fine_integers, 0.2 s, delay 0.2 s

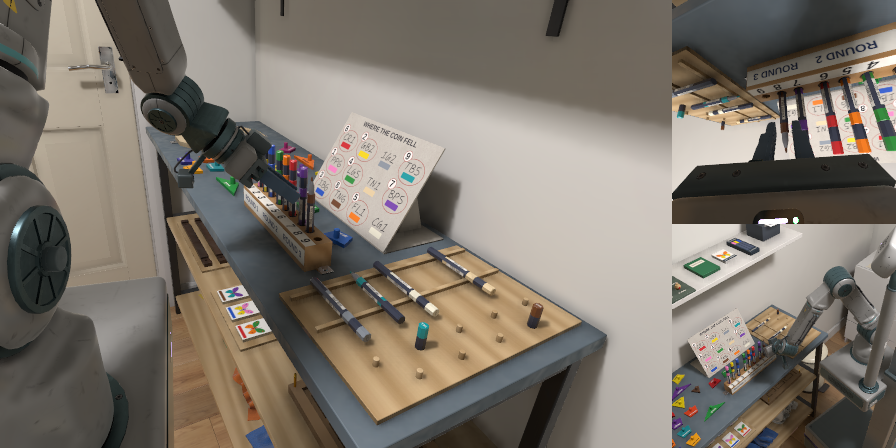R 369 374 124, 77 -6 -64, 8 100 0, 21. Base. Camera 202 -280 391, 33 84 -43, 94 -33 7
36940,37416,12411,857,22600,-398,2111,0,0,0

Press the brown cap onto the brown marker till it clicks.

38129,31206,11750,524,23724,-209,2611,-8,13,1
